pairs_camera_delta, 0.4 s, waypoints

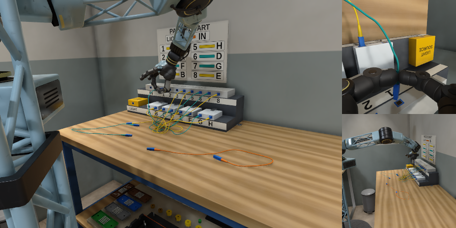R -83 -138 1179, -47 69 55, -60 -71 38, 0, tips 0 -13 158, 30 100 174, 0 7 161, -30 100 174. Base. Camera 347, -4 -96 -28

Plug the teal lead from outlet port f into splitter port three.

position x=-4 y=-1 z=+12 rotation rx=+14.3 ry=-2.0 rz=+13.9 thumb thumb_x=+0 thumb_y=+2 thumb_z=-1 middle middle_x=+0 middle_y=-6 middle_z=-4 | base forward=+0 left=+0 turn_left=+0.0
